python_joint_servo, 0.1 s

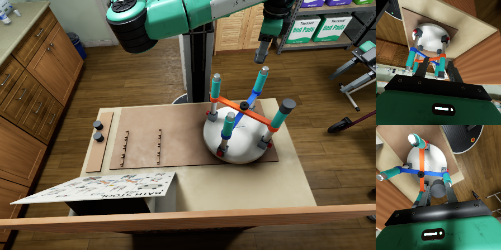R joints 88 -3 -81 98 89 -100 35, 424 150 388, -1 -2 -100, -91 41 0, 35. L joints 75 81 -84 102 124 -65 -73, 517 399 315, 8 -64 -76, 99 13 0, 50. Torso joints 772. Base. Camera 916 -107 766, -54 0 -84, 8 100 -5
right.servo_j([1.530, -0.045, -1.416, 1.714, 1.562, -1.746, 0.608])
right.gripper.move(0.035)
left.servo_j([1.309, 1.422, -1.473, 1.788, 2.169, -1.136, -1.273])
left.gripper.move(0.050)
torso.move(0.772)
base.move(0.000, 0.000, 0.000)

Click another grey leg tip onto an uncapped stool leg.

right.servo_j([1.524, -0.132, -1.426, 1.661, 1.544, -1.732, 0.631])
right.gripper.move(0.026)
left.servo_j([1.310, 1.420, -1.473, 1.790, 2.167, -1.135, -1.270])
